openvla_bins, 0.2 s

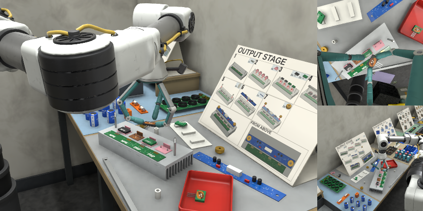R -20 67 859, -1 93 37, -36 34 -87, 37, tips 0 -23 166, 23 12 167, -23 12 167. Base. Camera 1246, 0 -93 -36

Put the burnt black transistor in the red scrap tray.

150 133 97 128 65 102 33 128 128 128 128 128 128 128 128 128 128 128 128
